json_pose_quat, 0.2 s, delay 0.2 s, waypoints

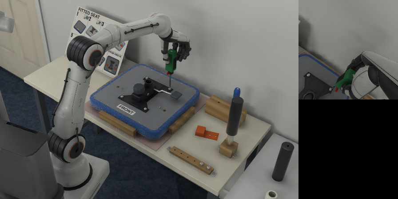R 733 -166 260, 2 -1 -100, 97 -25 2, 36, tips 21 39 176, 29 95 178, 5 96 178, -18 89 173, -39 92 155. Base. Camera -748 -687 1298, 71 30 -64, 40 -92 0
{"arm": {"position": [0.733, -0.166, 0.260], "rotation": [0.009, 0.790, 0.613, 0.007], "gripper": 0.036, "thumb": [0.021, 0.039, 0.176], "index": [0.029, 0.095, 0.178], "middle": [0.005, 0.096, 0.178], "ring": [-0.018, 0.089, 0.173], "little": [-0.039, 0.092, 0.155]}, "base": [0.000, 0.000, 0.000]}

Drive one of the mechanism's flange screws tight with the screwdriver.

{"arm": {"position": [0.734, -0.167, 0.253], "rotation": [0.004, 0.792, 0.610, 0.010], "gripper": 0.021, "thumb": [0.024, 0.070, 0.167], "index": [0.029, 0.075, 0.172], "middle": [0.006, 0.083, 0.174], "ring": [-0.018, 0.090, 0.173], "little": [-0.039, 0.093, 0.155]}, "base": [0.001, 0.000, 0.000]}
